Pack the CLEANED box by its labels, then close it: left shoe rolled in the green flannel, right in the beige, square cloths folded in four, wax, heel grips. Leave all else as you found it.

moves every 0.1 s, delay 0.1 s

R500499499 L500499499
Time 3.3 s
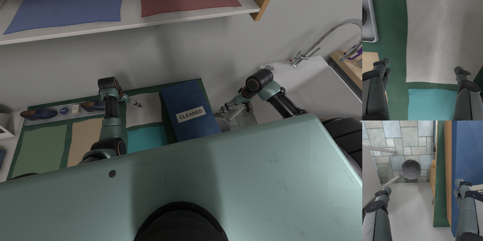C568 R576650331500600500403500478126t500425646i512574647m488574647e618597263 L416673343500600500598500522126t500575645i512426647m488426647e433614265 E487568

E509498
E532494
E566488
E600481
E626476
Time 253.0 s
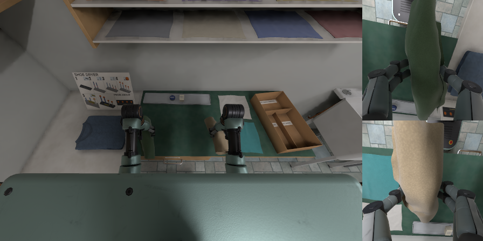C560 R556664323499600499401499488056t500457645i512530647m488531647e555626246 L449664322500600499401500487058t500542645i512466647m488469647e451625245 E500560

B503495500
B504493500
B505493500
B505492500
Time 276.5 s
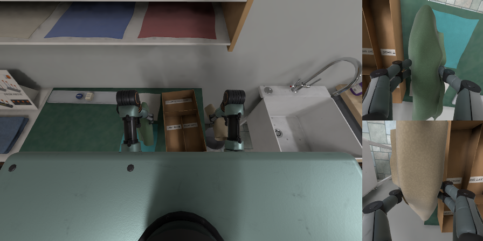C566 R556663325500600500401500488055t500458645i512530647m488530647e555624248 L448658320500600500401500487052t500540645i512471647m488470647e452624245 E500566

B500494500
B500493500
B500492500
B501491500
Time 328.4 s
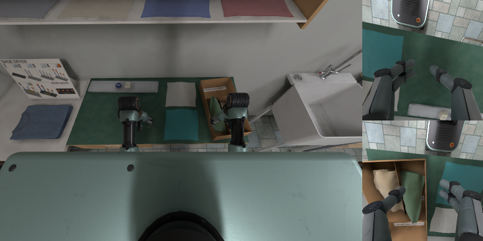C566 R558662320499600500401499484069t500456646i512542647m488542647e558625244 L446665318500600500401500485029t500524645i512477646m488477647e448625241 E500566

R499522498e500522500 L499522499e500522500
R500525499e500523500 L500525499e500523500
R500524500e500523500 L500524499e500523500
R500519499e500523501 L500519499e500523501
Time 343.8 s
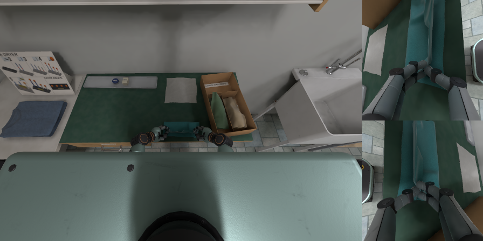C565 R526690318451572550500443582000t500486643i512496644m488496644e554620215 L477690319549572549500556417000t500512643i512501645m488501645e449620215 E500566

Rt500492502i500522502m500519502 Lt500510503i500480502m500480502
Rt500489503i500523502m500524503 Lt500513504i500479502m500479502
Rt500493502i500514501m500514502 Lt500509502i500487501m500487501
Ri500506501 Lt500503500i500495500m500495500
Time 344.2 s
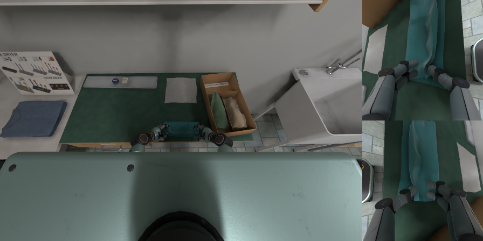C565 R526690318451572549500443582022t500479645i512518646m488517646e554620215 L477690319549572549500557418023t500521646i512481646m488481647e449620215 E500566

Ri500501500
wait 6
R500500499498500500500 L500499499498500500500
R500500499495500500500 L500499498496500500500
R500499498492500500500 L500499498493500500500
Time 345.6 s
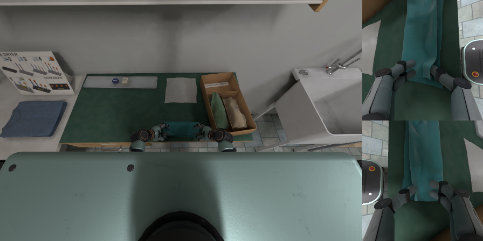C565 R526690317451578539500455589027t500477646i512521647m488521647e554621218 L477690318548578539501545410026t500522645i512479646m488479647e450621219 E500566

R500500495489500499500 L500500495489500500500
R499499494491500500500 L500500493491500501500
R500500492493500500500 L500500491493500501500
R500500490496500499500 L500500491496500500500
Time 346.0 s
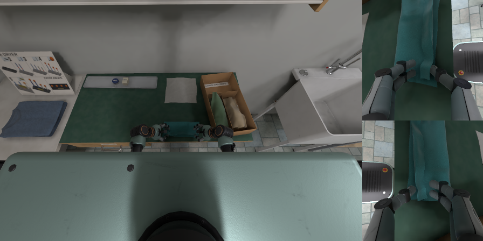C566 R526690315452584527500470595027t500477646i512521647m488521647e554622222 L477691315548584527500530405026t500522645i512479646m488479647e450622222 E500566

R500500489497500499500 L500500490497500500500
R499500489 L500500489
R499500489498500500500 L500500489498500501500
R500500490 L500500489
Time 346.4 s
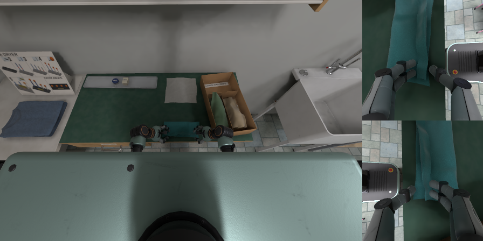C565 R526691311453585522500474597027t500477646i512521647m488521647e553622221 L477691312547585523500526403026t500522645i512479646m488479647e450622221 E500566

R500499490 L500499489
R500499489 L500499489
R500499489 L500499489
R500498489 L500498490
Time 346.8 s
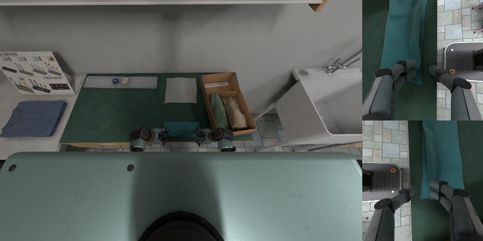C565 R526691307453586521500476597027t500477646i512521647m488521647e553621217 L477691307547586522500525403026t500522645i512479646m488479647e451621218 E500566

R500496489 L500496490
R500492490 L500492490
R500487491 L500486491
R500482492 L501482491
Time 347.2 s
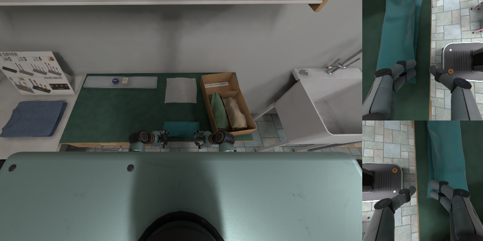C565 R526689303453586522500475597027t500477646i512521647m488521647e552620213 L477689304547586522500525403026t500522645i512479646m488479647e452620214 E500566

R500480493 L500480492
R500482494 L500483494
R500487496 L500487497
R500493498 L500493498
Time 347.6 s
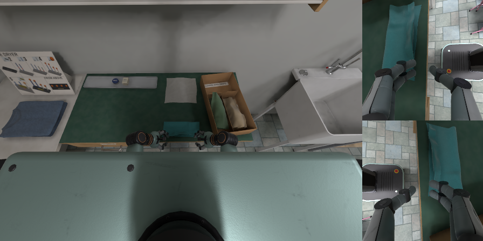C565 R526682300453586522500475597027t500477646i512521647m488521647e551618209 L477682301547586522500525403026t500522645i512479646m488479647e454618210 E500566

hold
hold
hold
hold
hold
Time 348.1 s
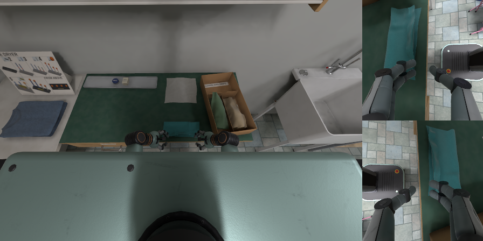C565 R526680299453586521500475597027t500477646i512521647m488521647e550617209 L477680300547586522500525403026t500522645i512479646m488479647e454617209 E500566

R500500500 L500500500
R500500501
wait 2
L500500500
B501500500
B507500500
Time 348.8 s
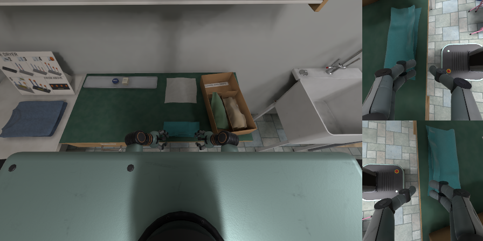C565 R526681300453586522500475597027t500477646i512521647m488521647e551618209 L477681300547586522500525403026t500522645i512479646m488479647e454618209 E500566

B519501500
B533501499
B546502499
L500501506 B557502499
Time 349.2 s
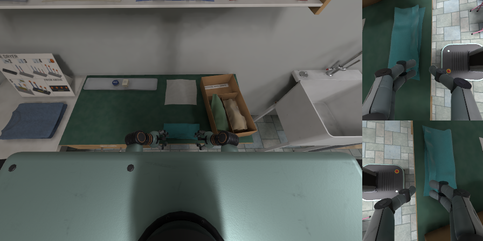C565 R526680301453585522500475597027t500477646i512521647m488521647e550618212 L477680302547586523500525403026t500522645i512479646m488479647e454618212 E500566

B564503499
B566502499
B566502499
B562502499
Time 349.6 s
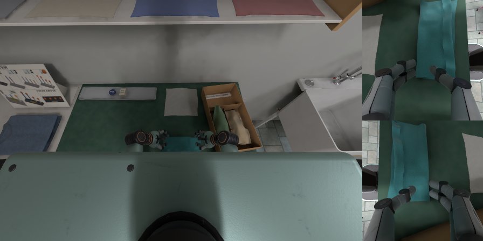C566 R526681300453586521500476597027t500477646i512521647m488521647e551618208 L477681300547586522500525403026t500522645i512479646m488479647e454618209 E500566

B553502499
B544502499
B533502500
B519501500
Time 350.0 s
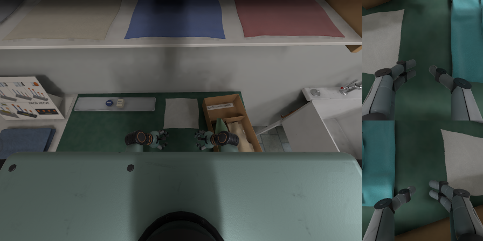C566 R526681299453586521500476597027t500477646i512521647m488521647e551617207 L477681300547586522500524403026t500522645i512479646m488479647e454617208 E500566

hold
hold
hold
hold
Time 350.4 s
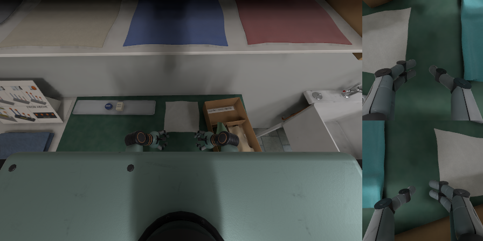C566 R526681299453586521500476597027t500477646i512521647m488521647e551617208 L477681299547586522500524403026t500522645i512479646m488479647e454617208 E500566

hold
hold
hold
hold
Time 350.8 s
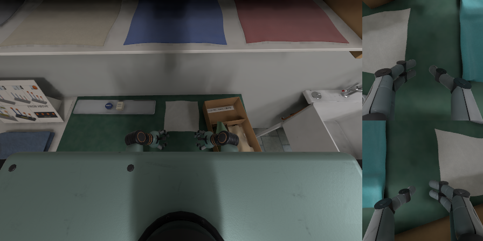C566 R526681300453586521500475597027t500477646i512521647m488521647e551618209 L477681300547586522500525403026t500522645i512479646m488479647e454618209 E500566

hold
hold
B501501500
B502501500
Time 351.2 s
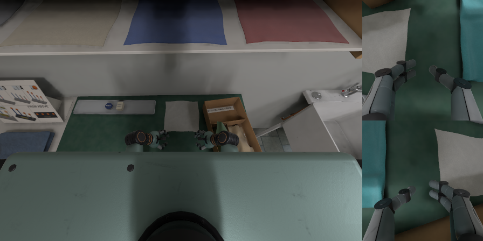C565 R526681300453586522500475597027t500477646i512521647m488521647e550618209 L477681301547586522500525403026t500522645i512479646m488479647e454618210 E500566

B504503500
B506504500
B508505500
B508505500
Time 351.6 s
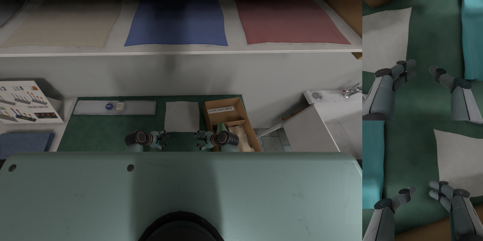C565 R526681300453585522500475597027t500477646i512521647m488521647e550618209 L477681301547586522500525403026t500522645i512479646m488479647e454618210 E500566

B508505500
B508505500
B509505500
B508505500
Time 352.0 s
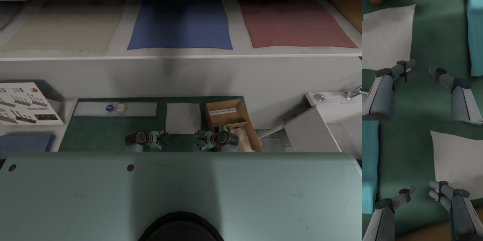C565 R526681300453586521500475597027t500477646i512521647m488521647e551618209 L477681300547586522500525403026t500522645i512479646m488479647e454618209 E500566

B506504500
B504503500
B503502500
hold
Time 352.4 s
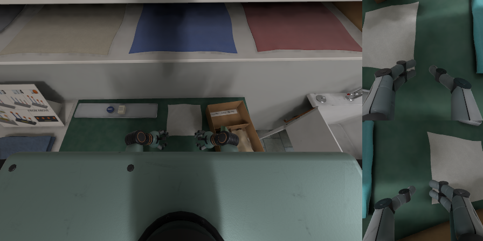C566 R526681300453586521500476597027t500477646i512521647m488521647e551618209 L477681300547586522500524403026t500522645i512479646m488479647e454618209 E500566

hold
hold
hold
hold
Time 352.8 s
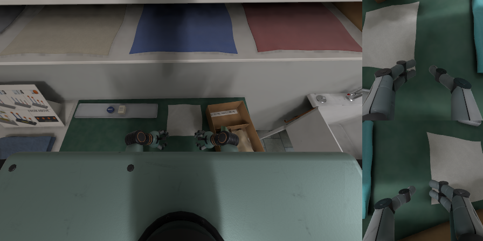C565 R526681300453586522500475597027t500477646i512521647m488521647e550618209 L477681300547586522500525403026t500522645i512479646m488479647e454618210 E500566

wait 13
R500502500 L500502500
R500509500e500509500 L500509500e500509500
R500516499e500518500 L500516500e500518500
R500519499e499521499 L500518499e501521499
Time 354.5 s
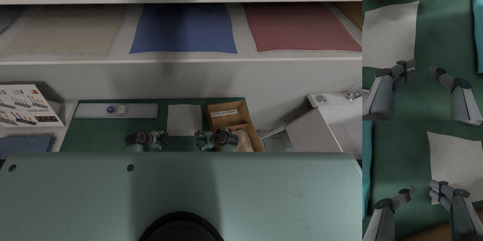C565 R526681300453585522500475597027t500477646i512521647m488521647e551618209 L477681301547586522500525403026t500522645i512479646m488479647e454618210 E500566

R500513500e499516500 L500513499e501515499
R500506500 L500507499
hold
hold
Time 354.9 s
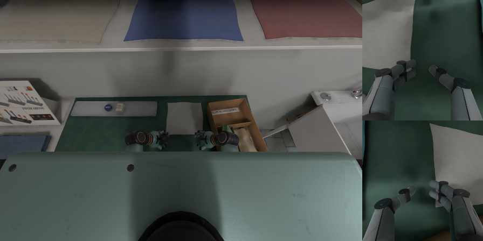C565 R526680300453586521500475597027t500477646i512521647m488521647e550618209 L477680300547586522500525403026t500522645i512479646m488479647e454618209 E500566

hold
R500500500t500501500i500499500m500498500 L500499501m500501500
R500499505t500503499m500498499 L500498505499500500500t500499500i500501500m500502500
R501497511499500499500t500507498i500495499m500494498 L501497511t500492498i500506499m500507498
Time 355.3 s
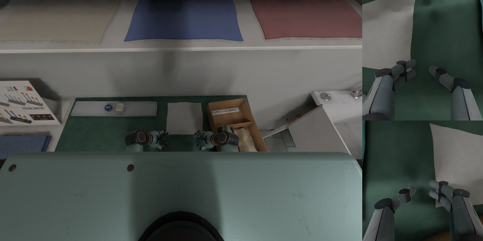C565 R526681300453586522500475597026t500478646i512521647m488521647e551618209 L477680301547586522500525403026t500522645i512479646m488479647e454618210 E500566

R501495520497500498500t500502499i500499499m500498499 L501496520498500499500t500498500i500501500m500502500
R501493527496500498500t500505499i500496499m500496499 L502494528497500498500t500492497i500507498m500507498
R502492533496501498500t500498501i500501501m500502501 L502492534495500498500t500502501i500499501m500498501
R503492537495501497500 L502491537495500498500
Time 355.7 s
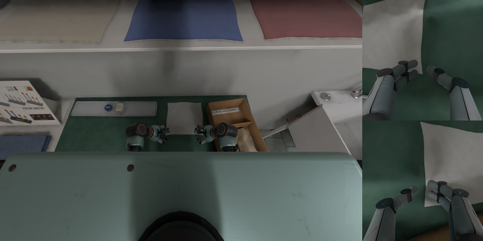C565 R527678309455587518499479598017t500483644i512518646m488517645e550621218 L478679310548586519501521402015t500516643i512483645m488485645e453621218 E500566

R503491539495500496500 L503491539495500498500
R502490539495500497500 L503491539495501498500t500502501
R502491538495500497500 L503491539495501499500
R503493538496500496500 L502492539496500500500
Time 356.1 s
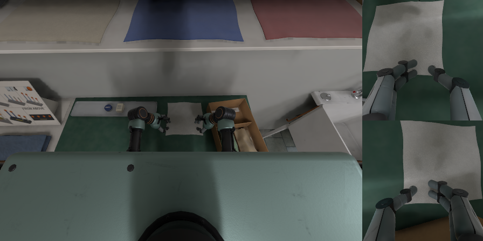C566 R528675324459590512499486599021t500480645i512519647m488519646e550624235 L479675325551585512500514401021t500520645i512481647m488482647e451624236 E500566

R503496537496501495500 L502495537496499501500
R502498537496501495500 L502498536496500502500
R501500536497500494500 L502500536497500503500
R501501535497500494500 L503502535497500504500
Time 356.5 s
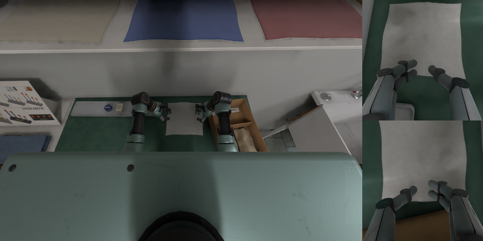C566 R529674340465593507499493600022t500480645i512519647m488519646e550623254 L480674341549587506500507400021t500520645i512481647m488481647e450623255 E500566

R502502534497501494500 L502503534497499505500
R502502534497501494500 L503502534497499506500
R502504531498500493500 L502503532498500507500
R501504529498500493500 L503503529498500508500
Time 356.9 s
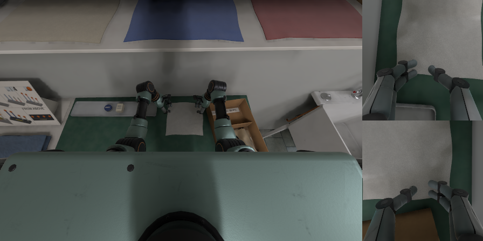C566 R530676354473596502499498600022t500480645i512519647m488519646e549618271 L481676355543590502501502400021t500520645i512481647m488481647e451618272 E500566

R501504523498500492500 L502504523498500509500
R501504518499500491500 L502504518499499511500
R501505513500500490500 L502505513500499513500
R500505509501500490500 L503505508500500514500
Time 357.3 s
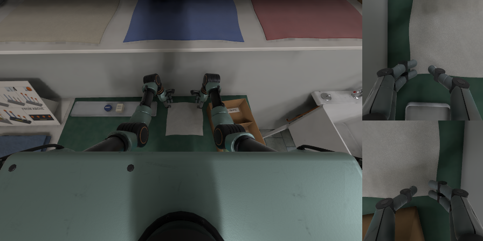C566 R530679363485599499499501600022t500480645i512519647m488519646e548611284 L481678364530595500501500400021t500520645i512481647m488481647e455610285 E500566

R500505506501500491500 L502505505500500514500
R500505505500501492500 L502504504501500513500
R500504504500500494500 L501503503501500510500
R500502502501500495500 L501502502501500507500
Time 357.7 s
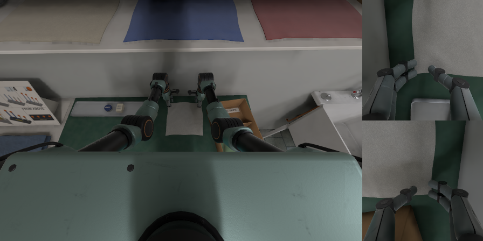C566 R531681367497600499500501600022t500480645i512519647m488519646e544606289 L482681367512599500501500400021t500520645i512481647m488481647e460604290 E500566

R500500500 L500500500500500504500
hold
hold
L500499498
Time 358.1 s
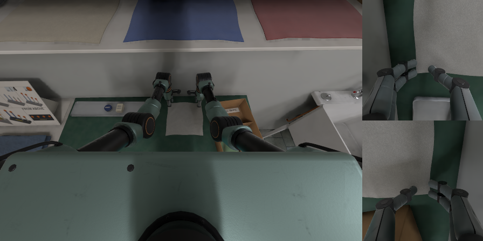C566 R531682367500600500499500600022t500480645i512519647m488519646e543605290 L482681368507600500501500400021t500520645i512481647m488481647e462602292 E500566

hold
hold
L500499498
R500498498
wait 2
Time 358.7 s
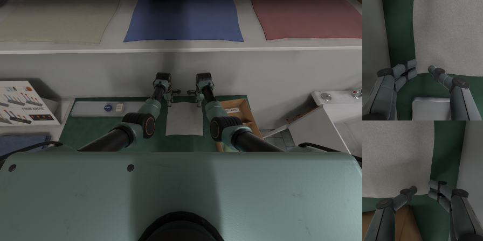C566 R531681367500600500499500600022t500480645i512519647m488519646e543605290 L482681367507600500501500400021t500520645i512481647m488481647e462602292 E500566

hold
R500500499 L500500499
R500502500 L500502499
R500504500 L499504500500500501500
R500505501 L499505501
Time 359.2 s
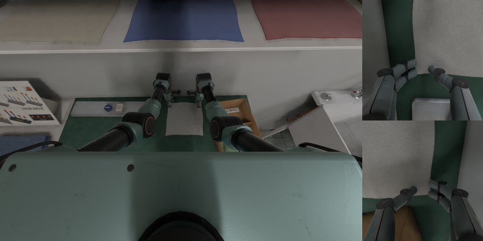C566 R531682367500600500499500600022t500480645i512519647m488519646e543605290 L482682368507600500501500400021t500520645i512481647m488481647e462602292 E500566

R501506501 L500505502500500502500
R501506501 L500506501
R500505501500500500500 L501504501
R500503500 L500503499
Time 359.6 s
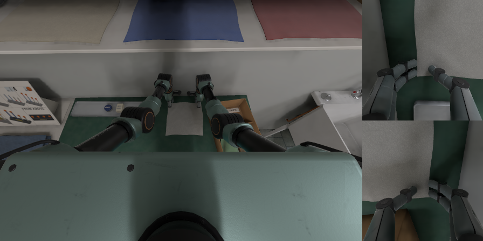C566 R531685368500600500499500600022t500480645i512519647m488519646e544603292 L482685369505600500501500400021t500520645i512481647m488482646e462598296 E500566

hold
Lm500498501
L500501498500500501500m500498501
Lm500497501
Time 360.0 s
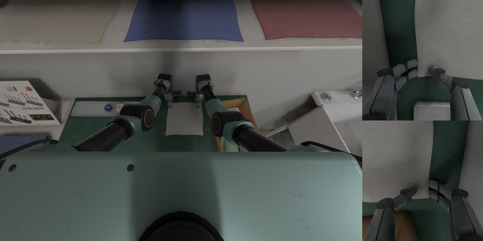C566 R531686369500600500499500600021t500480645i512519647m488519646e544602294 L482686370504600500501500400021t500520645i512481647m488483646e461597298 E500566

hold
Rt500503500i500496500m500496500 Lt500496500i500505500m500502501
Rt500504500i500495500 Lt500495500m500504501
R500500498m500495500 L500501497i500506500
